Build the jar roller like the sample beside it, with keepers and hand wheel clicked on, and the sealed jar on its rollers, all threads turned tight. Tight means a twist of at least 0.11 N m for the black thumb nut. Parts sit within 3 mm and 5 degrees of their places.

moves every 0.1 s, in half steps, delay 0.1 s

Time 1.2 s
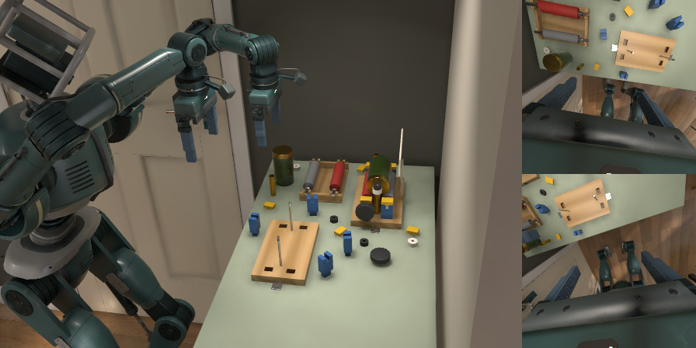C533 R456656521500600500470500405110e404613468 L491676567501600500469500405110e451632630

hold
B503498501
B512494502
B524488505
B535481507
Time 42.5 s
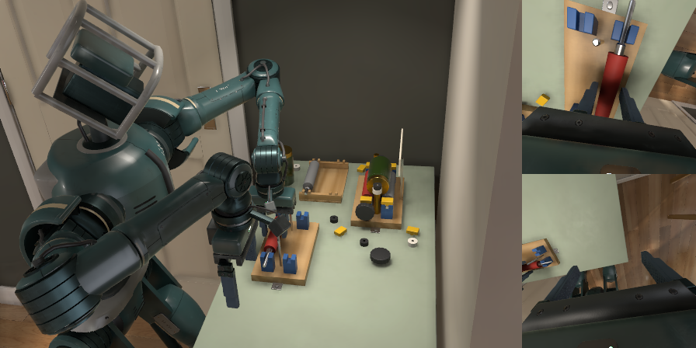C533 R477678438500600500477500403110e426629384 L490726533500600500403500523039e488652607

L513410534501500503500
L522428560502500505500
L532462583501500507500
L537494595501500507500
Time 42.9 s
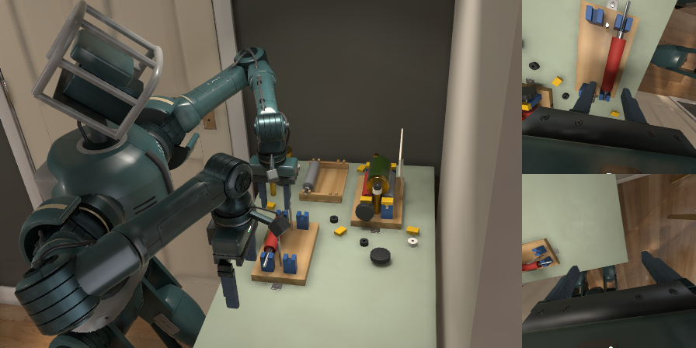C533 R477678438500600500477500403110e426629384 L493709540498600501403498523046e481649614

L539516601502500508500
L539528601503500506500
L538534598503500506500
L538532598503500506500
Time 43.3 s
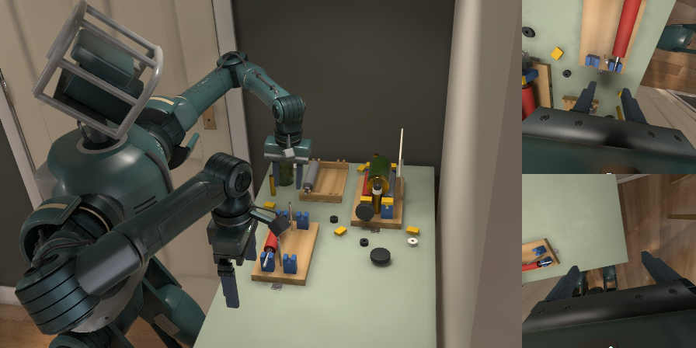C533 R477678438500600500477500403110e426629384 L502712564492600501403492523046e465657628

L538532598502500508500
L538532598502500508500
L538530598503500506500e480506507
L538530598503500506500e491502504
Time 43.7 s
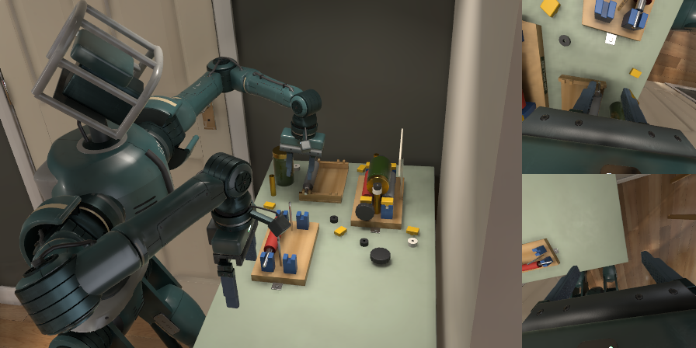C533 R477678438500600500477500403110e425629384 L509718583487599502404486523046e460661630

L538532593502500505500e497502501
L535536587503500504500
L526532562503500504500
L515526535
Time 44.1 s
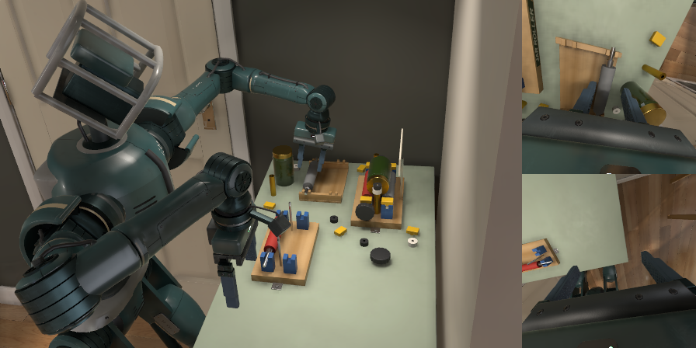C533 R477678438500600500477500403110e426629384 L517725603482598503404482523046e458661631

L509514514
L503506504
hold
hold
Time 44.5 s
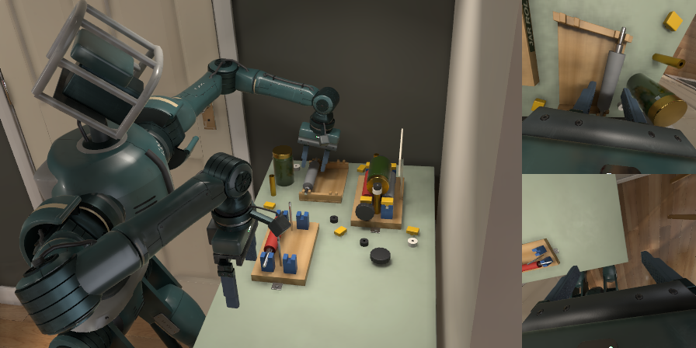C533 R477678438500600500477500403110e426629384 L519729608481598504405480523046e460661630

hold
L496514500500502500500
L493528501
L492536502
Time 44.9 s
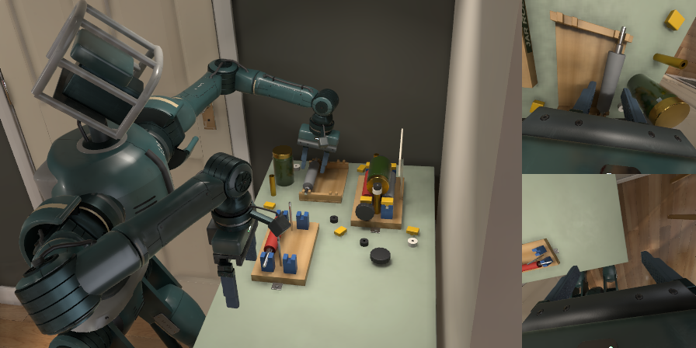C533 R477678438500600500477500403110e426629384 L518732608481598504405480523046e460662630

L492534502
L495526502
L497516501
L500508500
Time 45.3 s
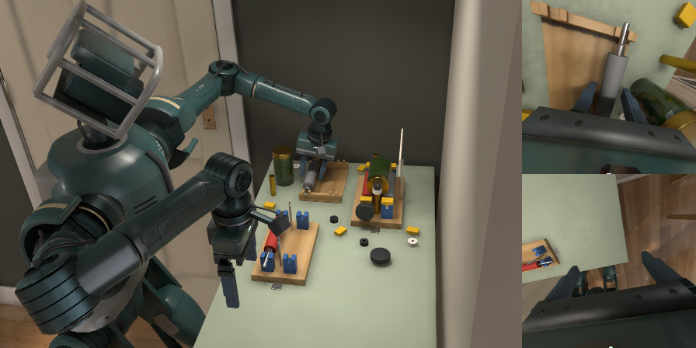C533 R477678438500600500477500403110e426629384 L517737608481598504405480523046e459663631

hold
hold
L500498500500500500460
L500498500500500500460
L500500500500500500460
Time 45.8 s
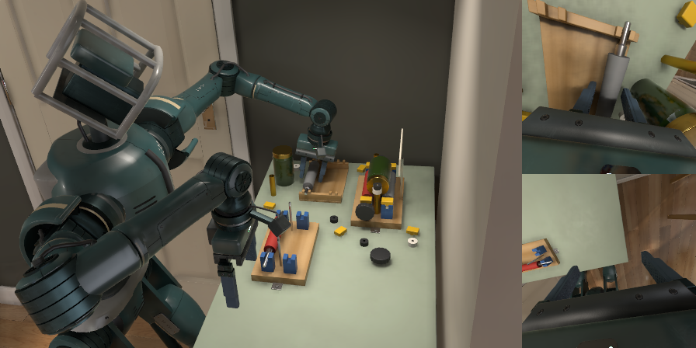C533 R477678438500600500477500403110e426629384 L517738608481598504405480523041e460663630

L500500500500500500464
hold
hold
L500498500
L501484498
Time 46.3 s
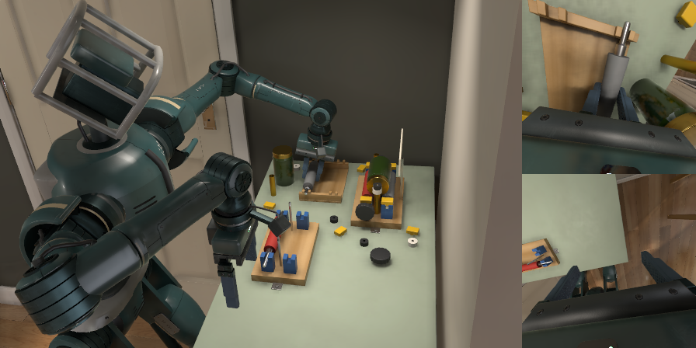C533 R477678438500600500477500403110e426629384 L517738608481598504405480523029e460663630

L500464496
L496438486501500498500
L494416474
L492414452499500497500
